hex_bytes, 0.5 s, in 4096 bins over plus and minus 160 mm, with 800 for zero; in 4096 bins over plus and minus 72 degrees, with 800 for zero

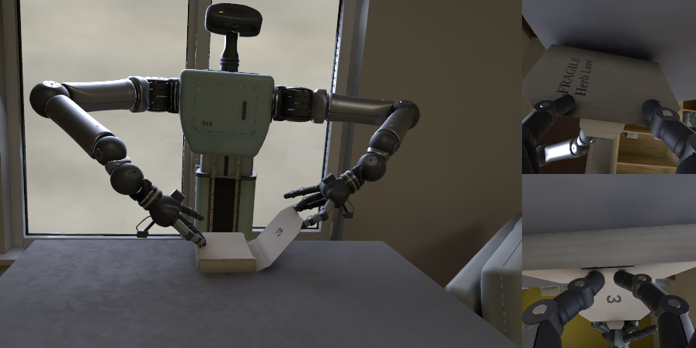R -129 379 1015, 75 64 14, -19 2 98, 8, tips 0 -13 145, 23 102 129, 0 12 147, -23 103 129. L 127 318 1062, -78 59 -19, 28 6 -96, 65, tips 0 42 145, 23 -100 132, 0 -41 147, -23 -102 129. Base. Camera 1255, 1 19 98, 100 -7 0

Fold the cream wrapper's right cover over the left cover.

800800800800800800E9480080F8018008008008008008008008008006FA7D59CA8118338487F9800800800800800800800800800800800800800800800
